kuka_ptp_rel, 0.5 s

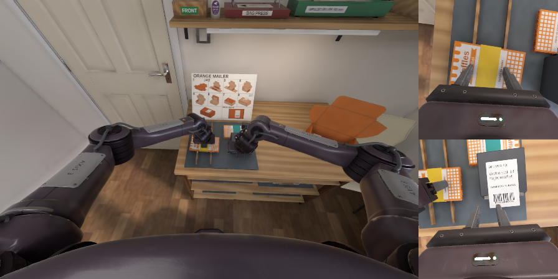R joints 64 40 -82 101 -68 -43 142, 530 -142 110, 43 -2 -90, -6 -100 0, 35. L joints 71 10 -98 61 -51 -30 132, 629 25 47, 44 -1 -90, -1 -100 0, 68. Torso joints 802. Base. Head 0 52. Camera 132 -1 706, 62 0 -79, 0 -100 0

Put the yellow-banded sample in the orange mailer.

R: PTP_REL {A1 -0.03, A2 -0.02, A3 -0.03, A4 -0.06, A5 0.08, A6 -0.02, A7 -0.06}
L: PTP_REL {A1 -1.42, A2 5.26, A3 0.29, A4 13.16, A5 -2.71, A6 -6.42, A7 6.38}
